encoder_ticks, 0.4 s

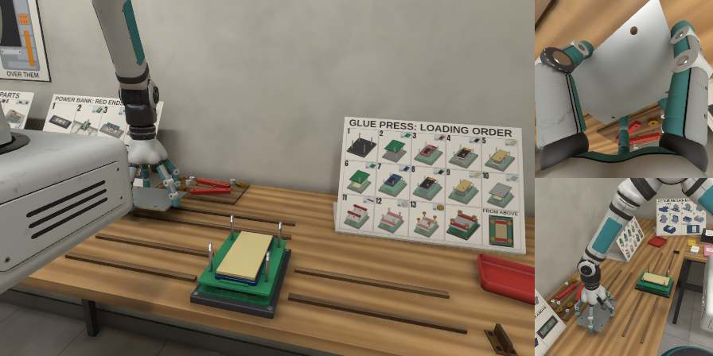R joints -16 44 104 0 31 16, 564 149 54, 1 0 -100, 100 1 1, 127, tips 0 -74 146, 92 -30 144, 41 56 147, -41 56 147, -92 -30 143. Torso joints 737. Base. Camera -93 -298 361, 93 19 -32, 22 -98 4
1862,2553,3228,2048,2406,2228,127,0,-74,146,92,-30,144,41,56,147,-41,56,147,-92,-30,143,737,0,0,2048

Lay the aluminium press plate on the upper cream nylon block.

1932,2405,3368,2052,2416,2142,112,0,-57,147,89,-29,145,38,42,147,-39,44,148,-89,-29,145,737,0,0,2048
